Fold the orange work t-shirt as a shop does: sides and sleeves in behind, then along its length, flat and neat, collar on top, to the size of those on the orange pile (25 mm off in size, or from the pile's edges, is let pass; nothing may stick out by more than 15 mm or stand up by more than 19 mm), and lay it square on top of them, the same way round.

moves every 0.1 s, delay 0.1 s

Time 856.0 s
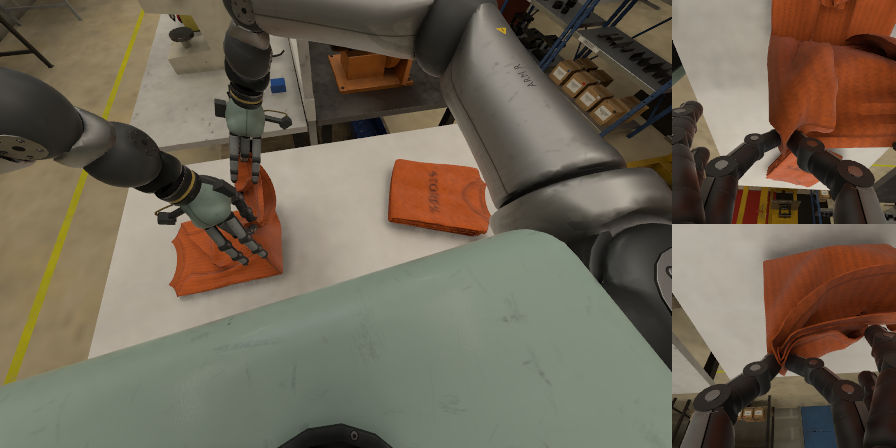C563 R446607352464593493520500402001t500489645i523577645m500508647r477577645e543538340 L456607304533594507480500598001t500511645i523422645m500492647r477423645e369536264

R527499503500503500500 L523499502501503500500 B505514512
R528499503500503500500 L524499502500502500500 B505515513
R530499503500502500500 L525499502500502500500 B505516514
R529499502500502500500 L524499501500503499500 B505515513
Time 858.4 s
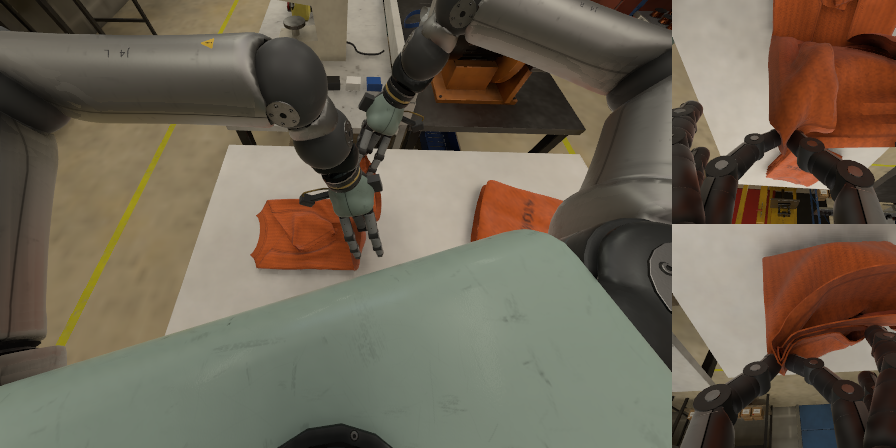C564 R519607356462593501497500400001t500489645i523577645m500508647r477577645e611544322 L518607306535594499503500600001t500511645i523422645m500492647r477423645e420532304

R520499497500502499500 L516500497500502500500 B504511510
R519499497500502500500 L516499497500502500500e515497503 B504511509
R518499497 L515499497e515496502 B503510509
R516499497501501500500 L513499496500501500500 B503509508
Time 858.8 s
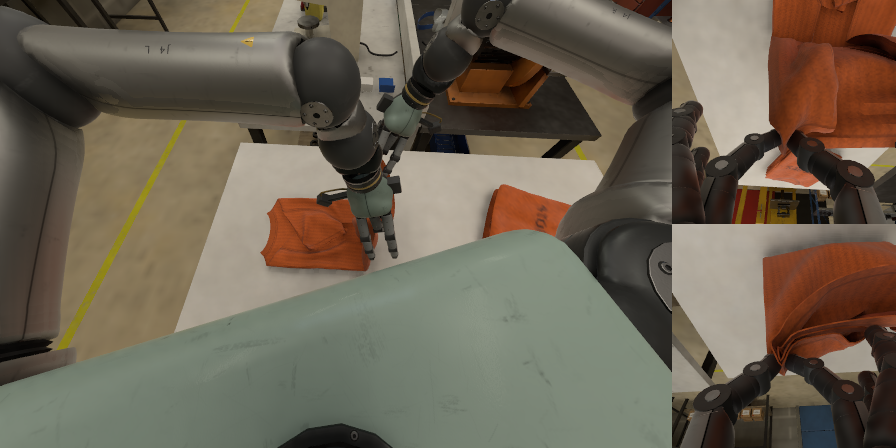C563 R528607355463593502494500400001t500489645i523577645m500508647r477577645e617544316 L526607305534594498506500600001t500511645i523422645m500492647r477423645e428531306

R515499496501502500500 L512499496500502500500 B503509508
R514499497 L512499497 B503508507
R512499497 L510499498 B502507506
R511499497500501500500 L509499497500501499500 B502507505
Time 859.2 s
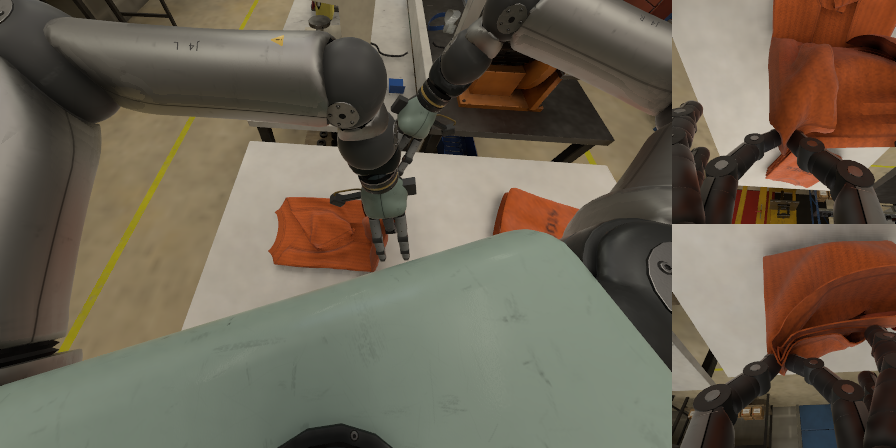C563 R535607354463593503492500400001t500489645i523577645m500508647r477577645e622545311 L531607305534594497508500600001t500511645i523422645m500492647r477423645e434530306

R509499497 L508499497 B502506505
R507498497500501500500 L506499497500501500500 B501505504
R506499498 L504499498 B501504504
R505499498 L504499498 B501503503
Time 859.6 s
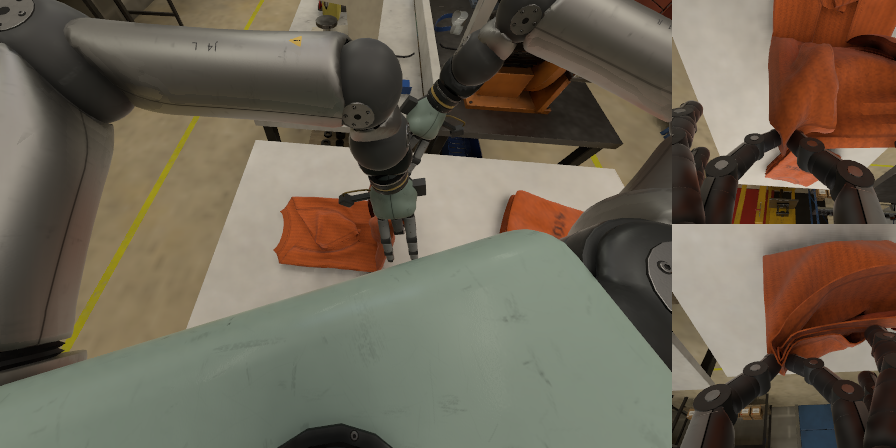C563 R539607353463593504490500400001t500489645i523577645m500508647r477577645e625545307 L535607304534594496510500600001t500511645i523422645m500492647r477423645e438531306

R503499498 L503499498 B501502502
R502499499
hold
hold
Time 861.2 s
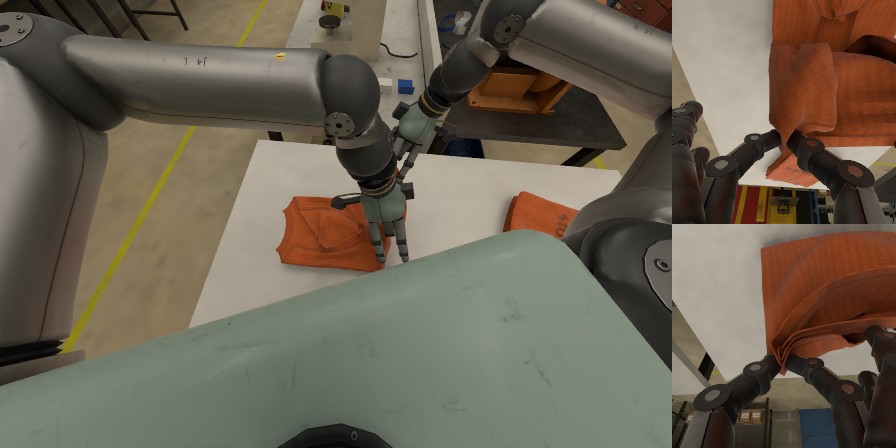C563 R535611354465594504489500401001t500489645i523577645m500508647r477577645e621546311 L531611304536593496511500599001t500511645i523422645m500492647r477423645e432534307

R482512500500501498500e485496515 L482513500500501498500
R482513500500501497500 L481514500500501497500
R481515500500500497500 L480515500500501497500
R480515500500500497500 L480515501500500497500
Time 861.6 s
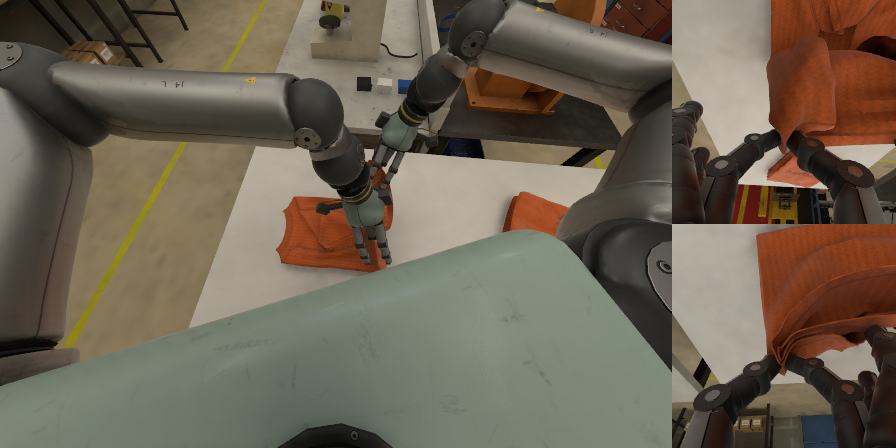C563 R528617355468595503488500401001t500489645i523577645m500508647r477577645e615546318 L523617305540592495512500599001t500511645i523422645m500492647r477423645e422540306

R480516500500501497500 L480516500500500498500
R480517500500501497500 L480517500500500498500
R479517500500500497500 L480518500500500497500
R479518500500500497500 L479519500
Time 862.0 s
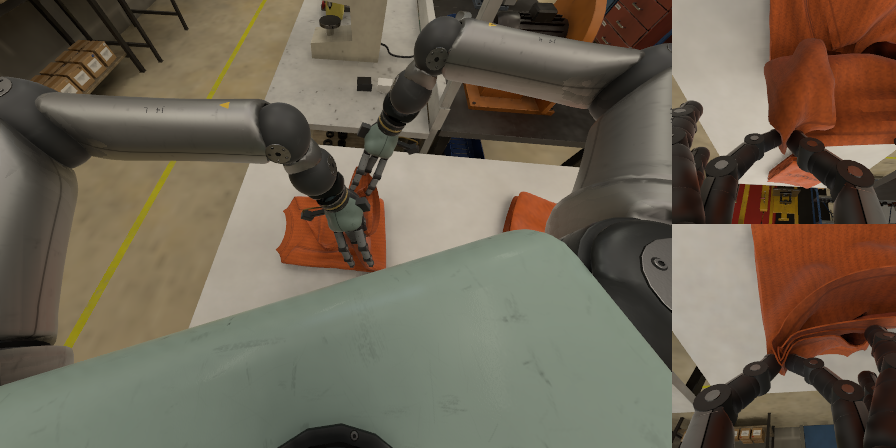C563 R520625355473596503487500401001t500489645i523577645m500508647r477577645e607548325 L515624306543590495512500599001t500511645i523422645m500492647r477423645e412546303

R479519500500500497500 L479519501500500498500
R479519500500500497500 L479519501499500497500
R479519500500500496500 L479520500499500497500
R479519500500500496500 L479520500500500498500
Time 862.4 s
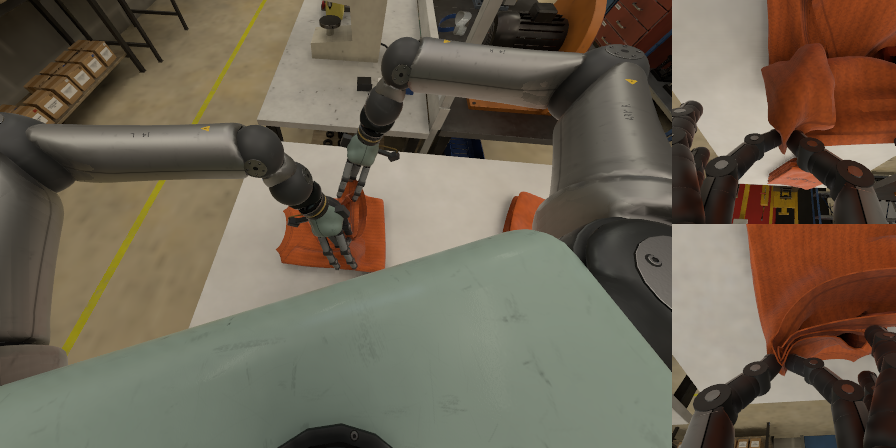C564 R511634356477597502488499401001t500489645i523577645m500508647r477577645e596552331 L507633307546588494512500599001t500511645i523422645m500492647r477423645e402553298

R479520500500500496500e469506512 L479520501500500497500
R479520500500500497500 L479520501500500497500
R479518500500500497500 L479519501500500497500e481509485
R480519500500500497500 L479520500500500498500
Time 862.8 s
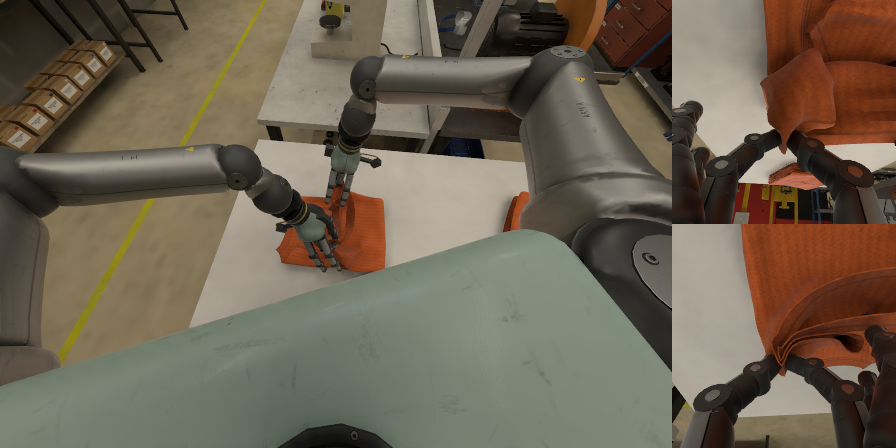C564 R502644357483599501488499401001t500489645i523577645m500508647r477577645e580556337 L497643307550586494512500599001t500511645i523422645m500492647r477423645e392560290

R480519500501500497500 L480519500500500498500
R480519500501500497500 L480520500500500498500
R480517500500500498500 L481518501500500498500
R481518501500500498500 L481519501500500498500
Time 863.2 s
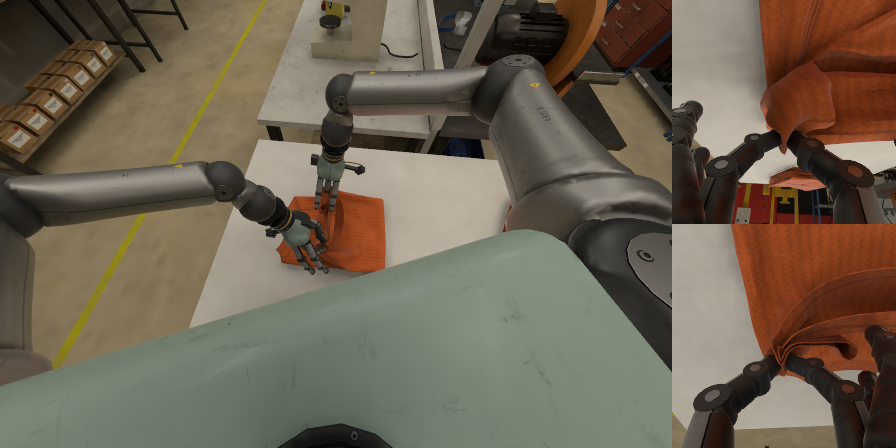C564 R494651357488599502488500401001t500489645i523577645m500508647r477577645e571559339 L489651308553585493512500599001t500511645i523422645m500492647r477423645e387563285

R482518500500500497500 L482518501500499497500
R482517500500500497500 L482517500
R482515500500500497500 L482517500500500498500
R483515500500500497500 L483516501500500498500
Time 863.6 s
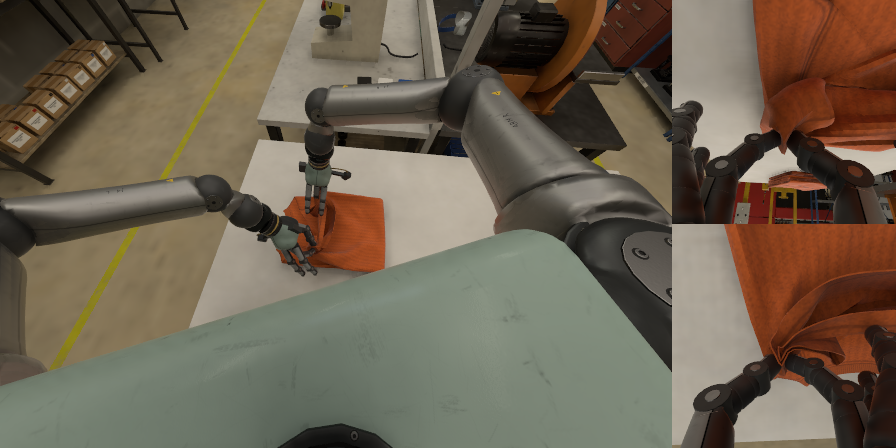C564 R486659358492600501488500401001t500489645i523577645m500508647r477577645e559563339 L481659309556583493512500599001t500511645i523422645m500492647r477423645e382567280

R484515500500500497500 L484515501500500498500
R485514501500500498500 L484514501500500498500
R485513501500500498500 L485514500500500498500
R487512500500500497500 L487512500500500498500
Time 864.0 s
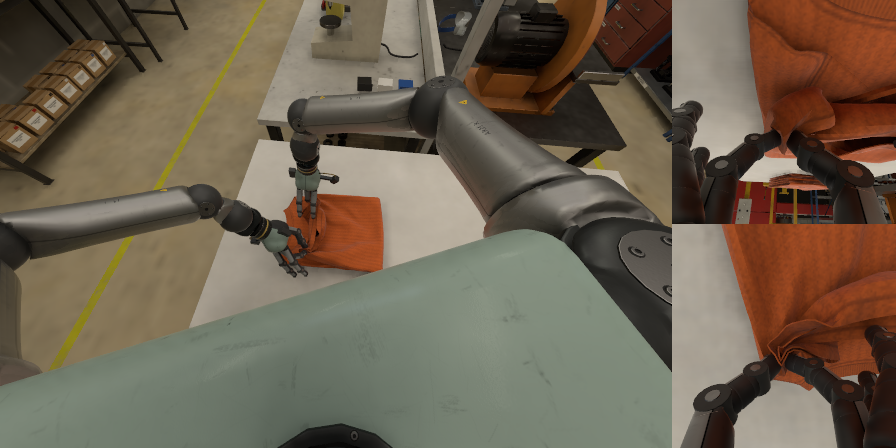C563 R479666359496600500488500401001t500489645i523577645m500508647r477577645e547566338 L474666309559581493512500599001t500511645i523422645m500492647r477423645e379570275

R488511500 L487511501500500498500
R489509500501500498500 L489510501
R494504500 L494506500
hold
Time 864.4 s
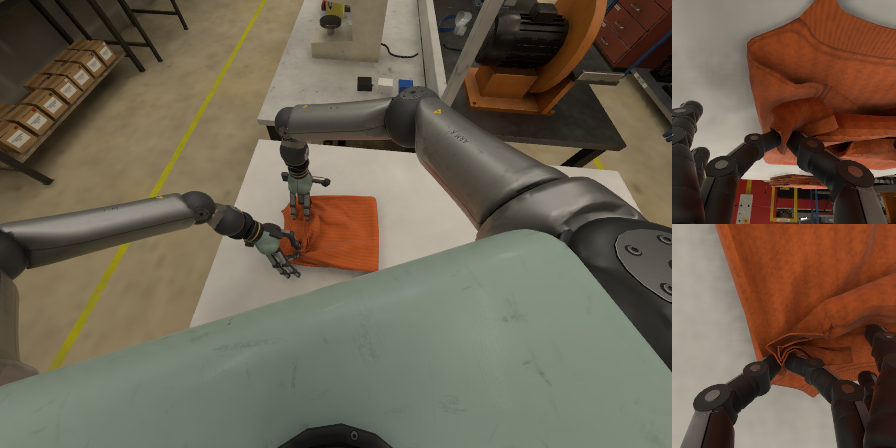C563 R473671360500600500488500401001t500489645i523577645m500508647r477577645e536569336 L468671310561579493512500599001t500511645i523422645m500492647r477423645e378572273

R502499499 L501499499500500500500
hold
L501499500
hold
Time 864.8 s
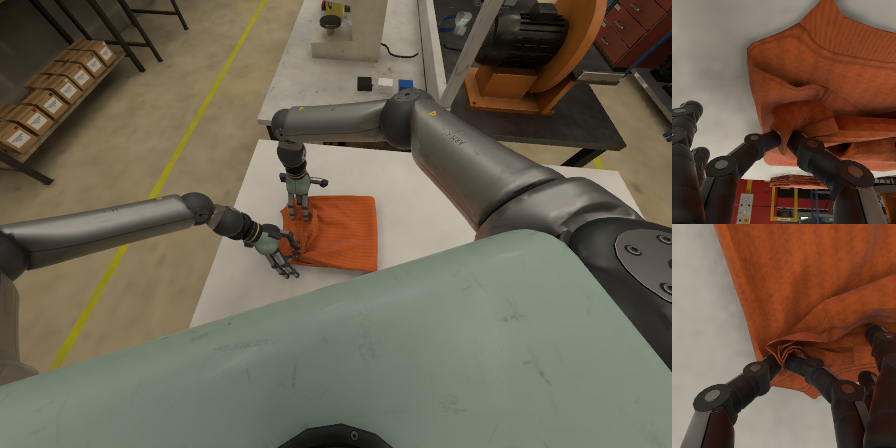C563 R473672359500600500488500401001t500489645i523577645m500508647r477577645e535569335 L468672310561579493512500599001t500511645i523422645m500492647r477423645e378572272

hold
R500500501 L499500498
R499500502499500499500 L498500497
R497500502499500498500 L497501496
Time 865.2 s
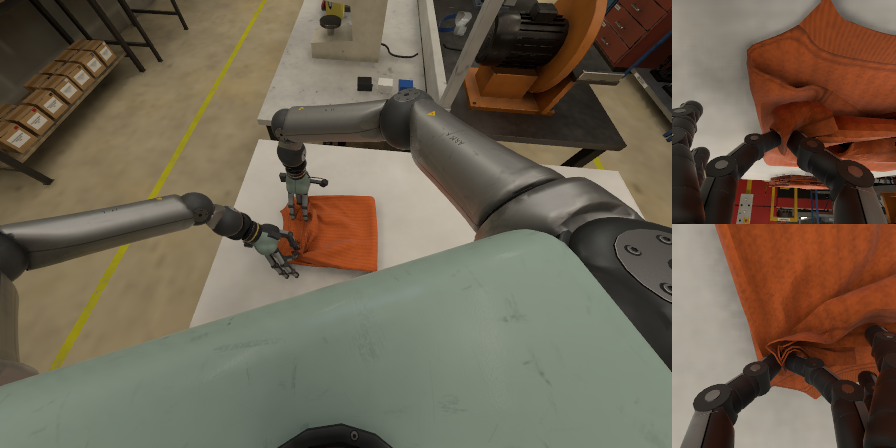C563 R472672360500600500488500401001t500489645i523577645m500508647r477577645e535569335 L467672310561579493512500599001t500511645i523422645m500492647r477423645e378572272

R496501503500500497500 L496501496
R497502503500500497500 L495502496
R497502503500500498500 L496502496
R497502503500500497500 L496503497
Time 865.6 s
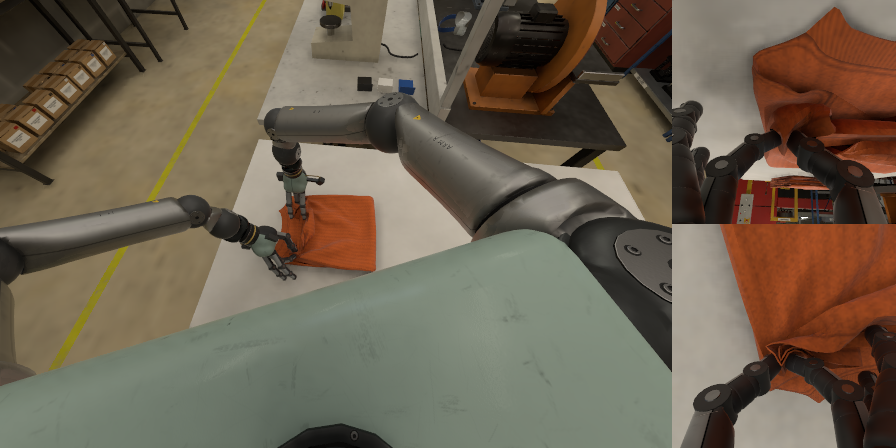C563 R471673362504600499488500401001t500489645i523577645m500508647r477577645e528569333 L465673308561579493512500599001t500511645i523422645m500492647r477423645e377572271

R498502502500500497500 L496503497
R497502501500500498500 L496503497
R498502501500500498500 L496503498
R498502501500500498500 L497503498
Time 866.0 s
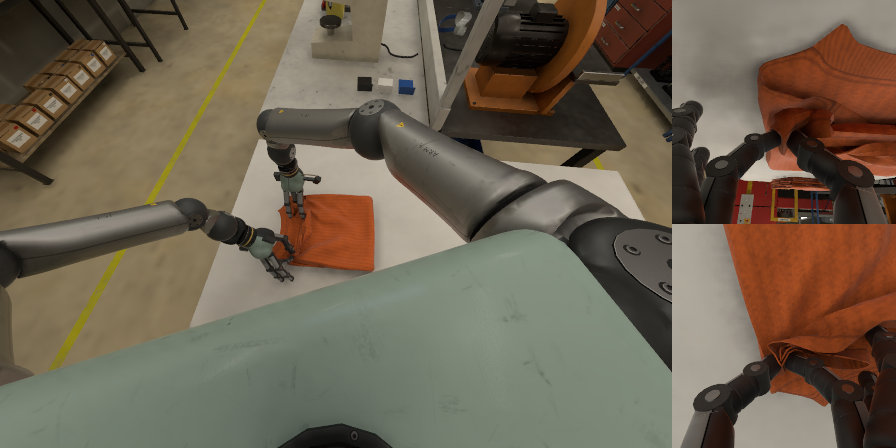C563 R469674363508600499488500401001t500489645i523577645m500508647r477577645e521570330 L463674308561579493512500599001t500511645i523422645m500492647r477423645e376573270

R499502501501500498500 L498503498e501497503
Le502498504
hold
hold
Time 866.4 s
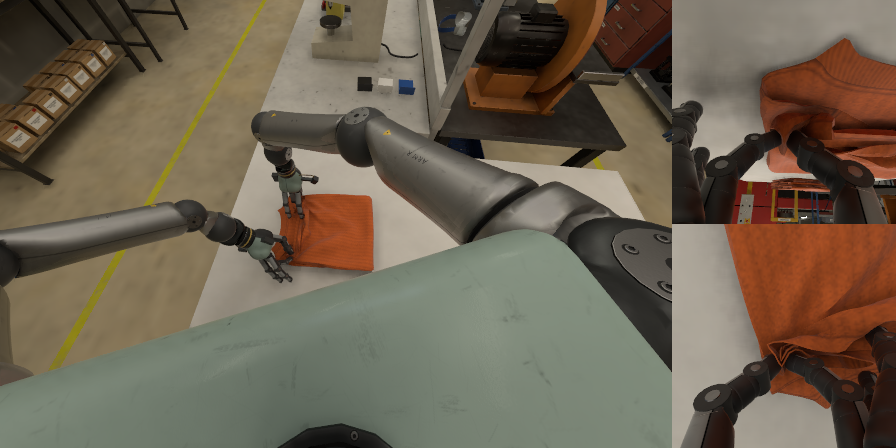C563 R468675364511599499488500401001t500489645i523577645m500508647r477577645e515571327 L462675307561579493512500599001t500511645i523422645m500492647r477423645e376572270

hold
hold
R501498499t500508497i500501500r500501500 L500499499t500484493m500525487r500499500
Rt500500499i500507497m500498498r500507497 Lt500495496i500494497m500513492r500493497
R501498499t500484500i500516491m500516500r500514492 L500499500t500514500i500484490m500489499r500483491
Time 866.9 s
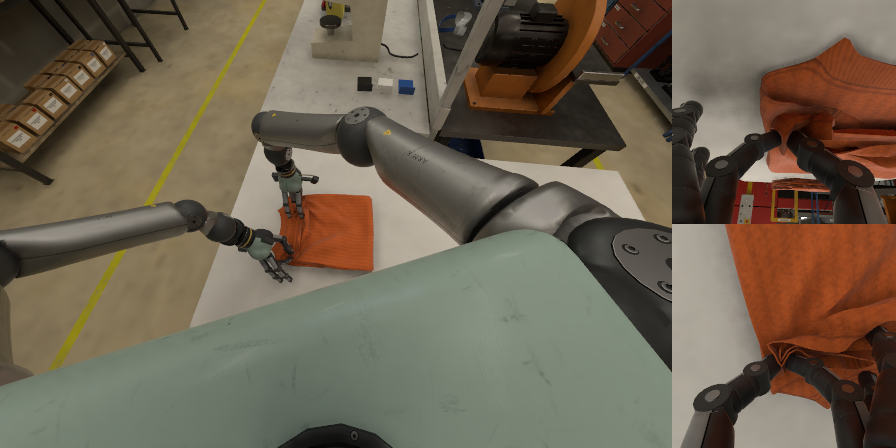C563 R468675364511599499488501401001t500489645i523578645m500508647r477577645e515571327 L462675307561579493512500599001t500511645i523422645m500492648r477422645e376572270

R501498498t500474500i500517490m500528500r500523485 L500499500t500526500i500482489m500472499r500482489
R501497498499500500500t500474500i500515490m500530500 L500499500t500529500m500467500r500483488
Ri500512491m500519500r500512491 L500498499t500526499i500490493m500477500
L500498499t500514499i500492494m500490500r500493494
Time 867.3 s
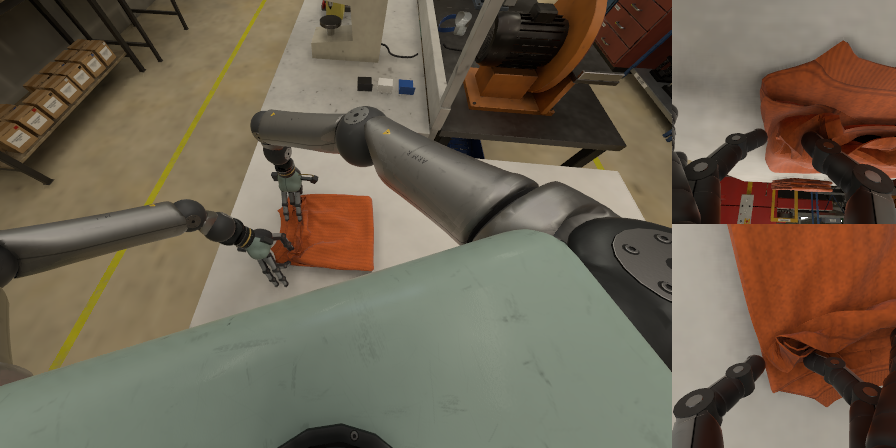C563 R468675364511599499488500401043t500470646i523595636m500530647r477598633e514571326 L462675307561579493512500599040t500530645i523406635m500471647r477404635e376572270

R502498498m500502500 L500499500t500504500i500494495
R501497498r500501499 L500499500t500499500
hold
L500498499t500498500i500498498
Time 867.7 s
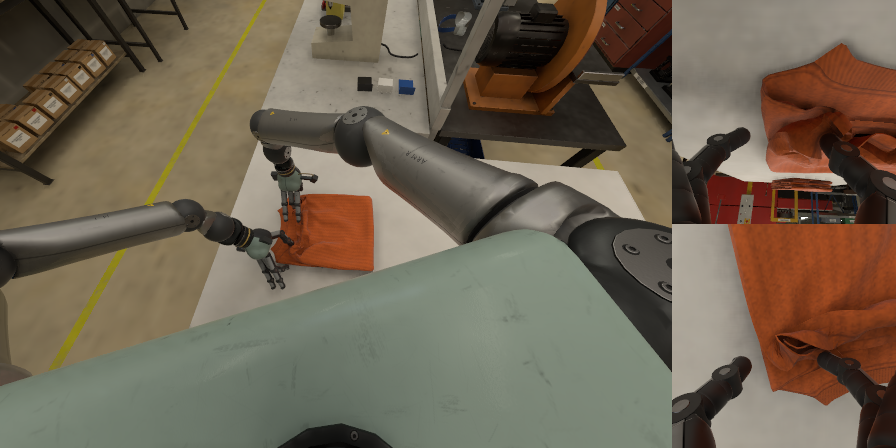C563 R468674364511599498488500401059t500461645i523602630m500538647r477602630e514571326 L461675308561579493512500599062t500542645i523399631m500462647r477398629e375572269

R502498499 Li500496497
R501497499 L500499500
R501497498 L500498500i500498498
R502494497501500502500 L500492500500500503500
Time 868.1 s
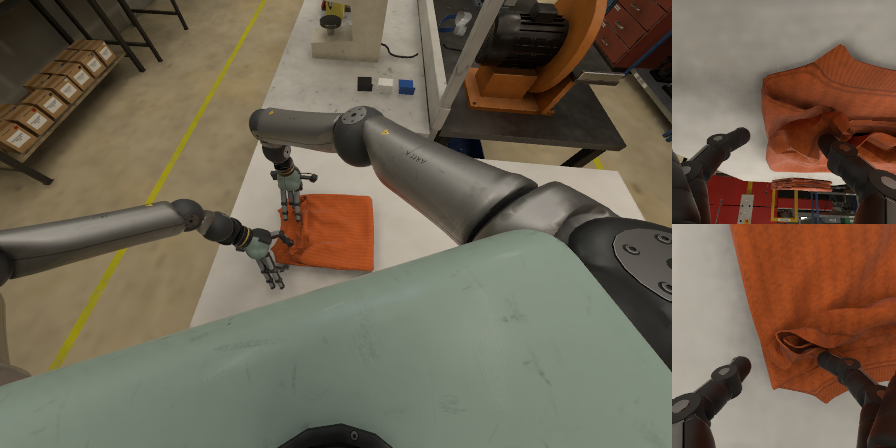C563 R467674364511599498488500401060t500461645i523602630m500538647r477601630e514570326 L461675308561579493512500599061t500540645i523398630m500461647r477397629e375571269

R503490497501500505500 L500487500501500506500
R504487497501500507500 L501485501501500508500
R503487497500500507500 L502485501501500508500
R502488496500500507500 L502488501501500509500
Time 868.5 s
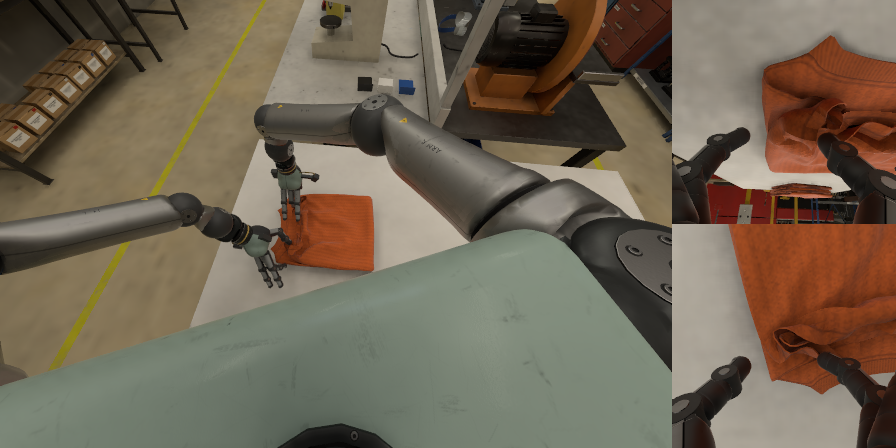C563 R468670363503600500488500401060t500460645i523602630m500538647r477601630e526568333 L460670308554584494512500599061t500540645i523397629m500461647r477397629e375566271

R502490495501500508500 L503491501501500510500
R504492495501500508500 L505491502501500510500
R507493495501500508500 L508491502501500510500
R509494495501500509500 L510493503501500510500
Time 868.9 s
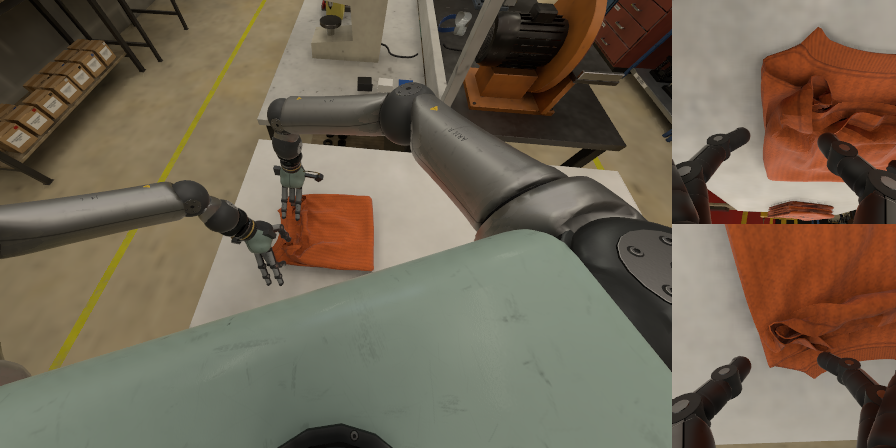C563 R468666362494600501488500401060t500460645i523602630m500538647r477601630e536567336 L461666309544590495512500599061t500540645i523397629m500461647r477397629e377564275

R511494495501500509500 L512494503501500510500
R511495494500500508500 L513495504501500510500
R511496494500500507500 L513497504501500509500
R510498494500500506500 L512498503501500508500
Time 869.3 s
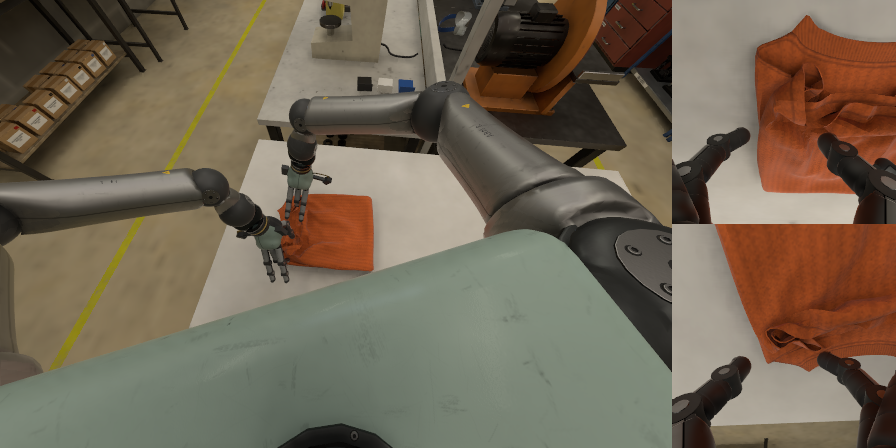C563 R471664360482598503488500401060t500460645i523602630m500538647r477601630e551568338 L465664311530595496512500599061t500540645i523397629m500461647r477397629e384561284

R509498495501500505500 L510498502501500506500
L506498501501500504500
R502499498500500502500
hold
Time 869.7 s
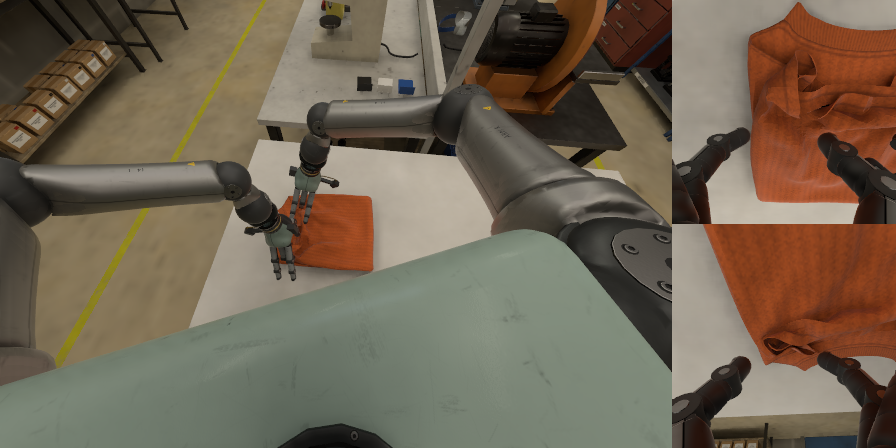C564 R474663358475597504488501401060t500460645i523602630m500538647r477601630e560569338 L468663312521598498512500599061t500540645i523397629m500461647r477397629e391560290

hold
hold
hold
hold
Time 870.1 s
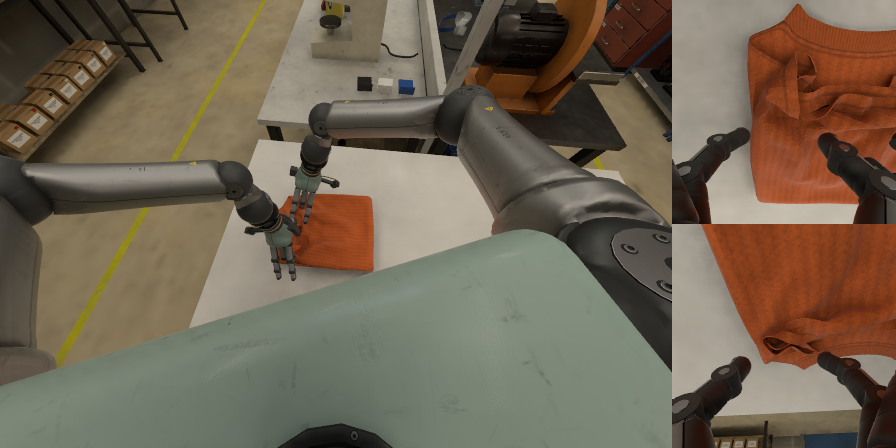C564 R474663358474596503488500401060t500460645i523602630m500538647r477601630e561570338 L468663312521598498512500599061t500540645i523397629m500461647r477397629e392560290

R500499499 L500500499
hold
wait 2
R500499500501496499500t500497500m500503500 L500499498500496501500t500504500m500497500
R500499500502493499500t500493500m500507500 L499499498499493502500t500507500m500493500
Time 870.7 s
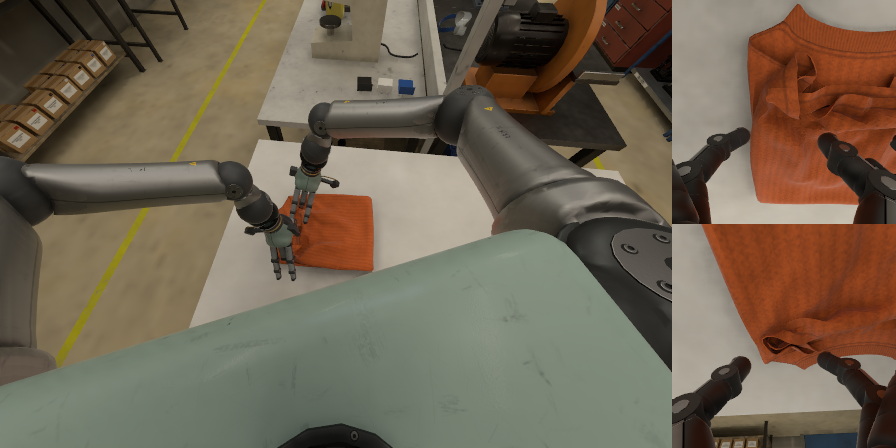C564 R474663358474597503490500401060t500460645i523602630m500538647r477601630e560569338 L468663312520598498510500600062t500540645i523397629m500461647r477397629e392560290

R500499500502491499500t500490500m500510500 L499500498499491502500t500510500m500490500
R500499500502490498500t500488500m500511500 L499500498499490503500t500512500m500488500
R500499500502490498500t500490500m500509500 L499499497499489503500
R500499500502489499500 L499499498500489503500
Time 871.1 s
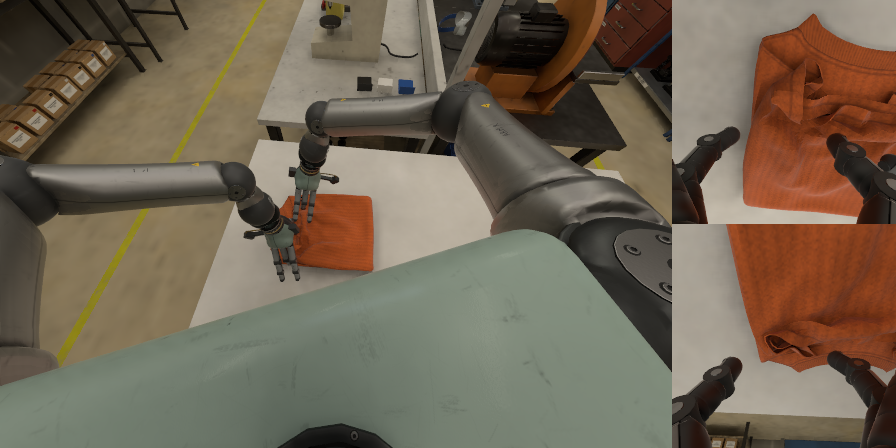C564 R474663359476597502503503400080t500450645i523602630m500549647r477601630e559568338 L468664312517599499497502600082t500550645i523397629m500450647r477397629e393561291

R500499500503488499500 L499499498500489503500e505498504
R500499500503488498500e491491502 L500499498499488503500
R500499500503488498500 L500499499499487503500
R499499500503487498500 L499500498499487504500
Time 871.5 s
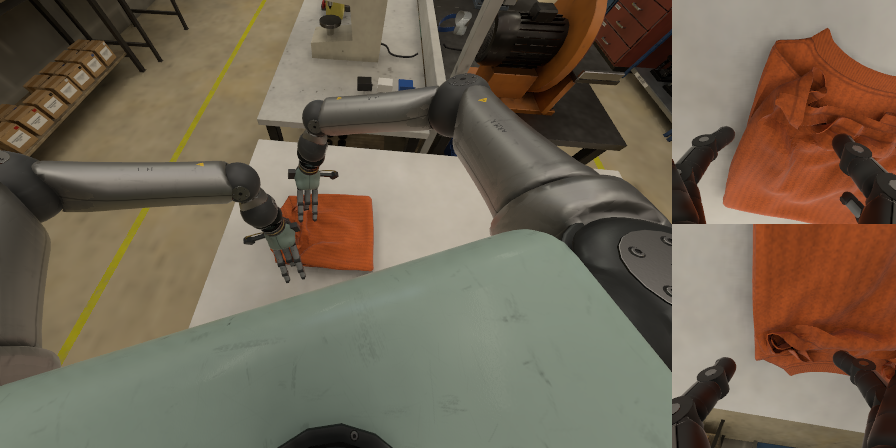C564 R474663359478597502520507402088t500446645i523602630m500552647r477601630e557566339 L467663311513599501480502598089t500554645i523397629m500447647r477397629e394560292

R499499500503487498500 L499500498499486504500
R499499499503486498500 L499499499499486504500
R499499499503486498500 L499499499499486504500
R499499499503486498500 L499499499499486504500
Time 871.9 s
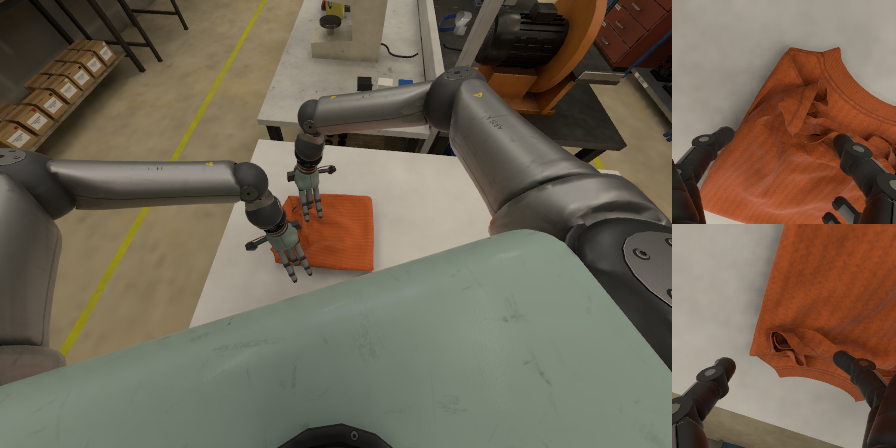C564 R474663359480598502540510409089t500446645i523602630m500552647r477601630e554563339 L466663311506600501459502591089t500554645i523397629m500447647r477397629e397561294

R499499500503485498500 L500499499499485504500
R499499499503485498500 L500499499499485504500
R499499499503485498500 L499500500499485503500
R499499499503485499500 L499500500500485503500e507496505
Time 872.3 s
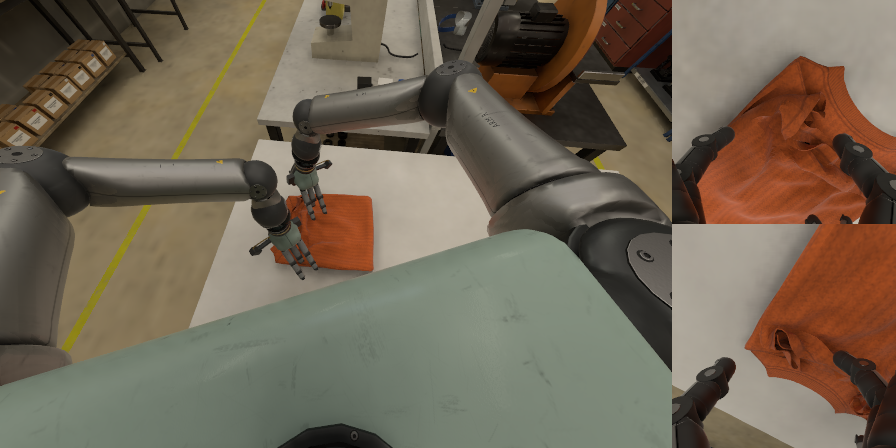C564 R473663359483598502560512421089t500446645i523602630m500552647r477601630e551561340 L466663311500600500440500580089t500554645i523397629m500447647r477397629e401562295

R497499499503486499500 L499500500501485503500e509490507
R497500498502485499500 L499499500502485503500
R497500498502485499500 L499500501502485502500
R497500498502485499500 L499501501501485502500e506500503
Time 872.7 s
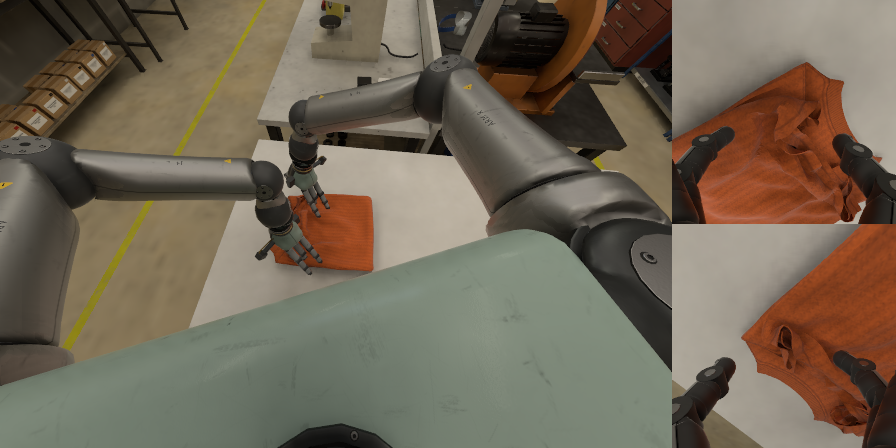C564 R472664359484599501578514439089t500446645i523602630m500552647r477601630e547558340 L465664312496600502421495562089t500554645i523397629m500447647r477397629e404560298

R496500498503486499500 L500501502501485502500e510493506
R496501497503486499500 L500501503501486502500e512490507
R497502497502486499500 L500501502501486502500
R497502498502487499500 L500501502501486502500
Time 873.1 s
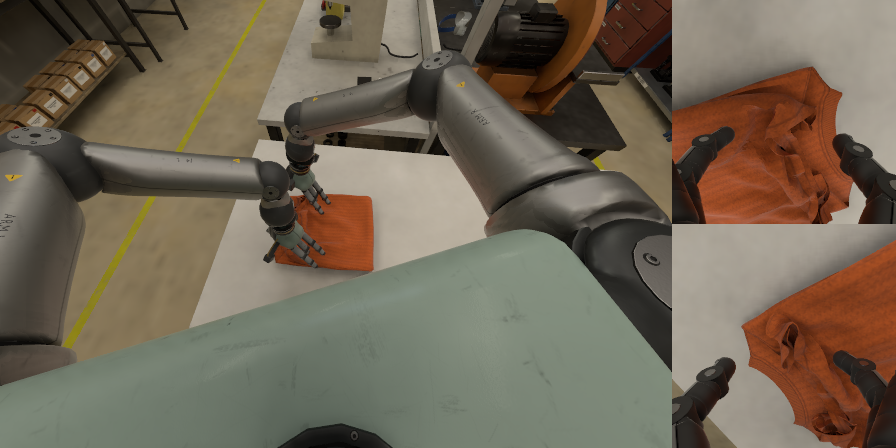C564 R470665359485599502588514456089t500446645i523602630m500552647r477601630e545557340 L465665313492600502411492545089t500554645i523397629m500447647r477397629e408558300

R497502498502487499500 L500502501501487502500
R498502498502487499500 L500503501502487502500e509499504
R498502498502488500500 L500503501502488502500e512492506
R499502498502489500500 L501503501501489502500
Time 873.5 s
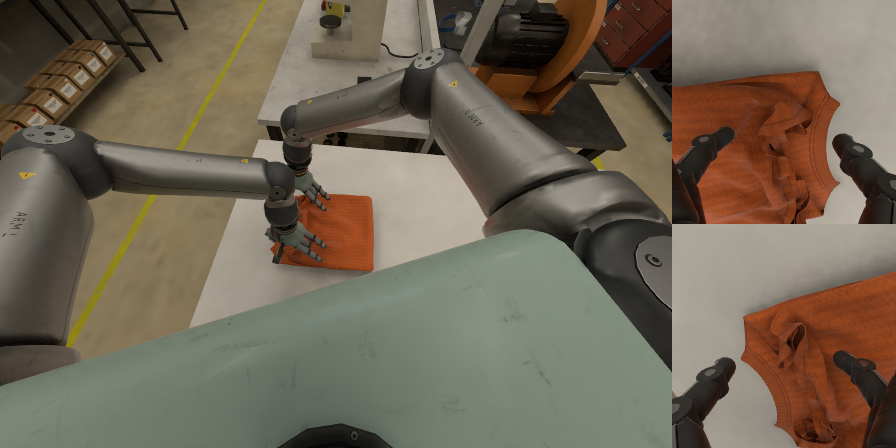C564 R469666358486599501596514476089t500446645i523602630m500552647r477601630e541556339 L465666314488599502404488524089t500554645i523397629m500447647r477397629e412557302

R500503499502490499500 L500503500501490502500
R500506499501492499500 L500506499501492501500
R500514498501496500500 L500514499500495501500
R499521499 L499521499
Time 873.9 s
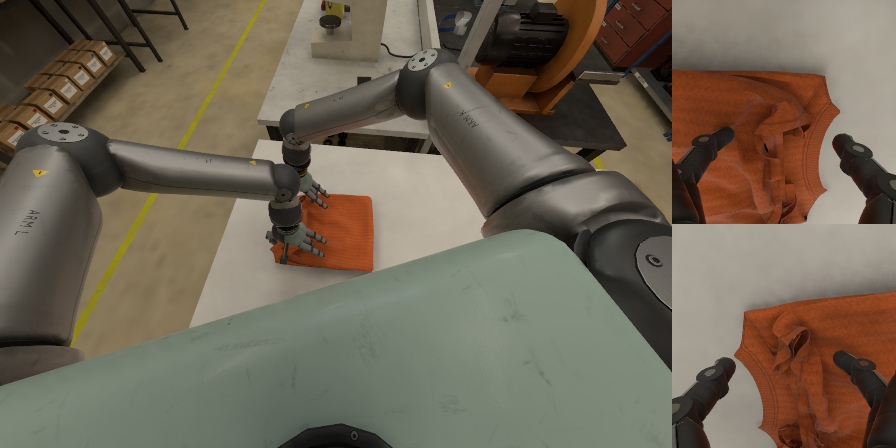C563 R469668358486599501598514488089t500446645i523602630m500552647r477601630e539556339 L465668315486599502402486513089t500554645i523397629m500447647r477397629e414558302

R496515500500500500500 L496515499
R493505500 L493505500
R490499500 L490500500
R489499499 L488499499
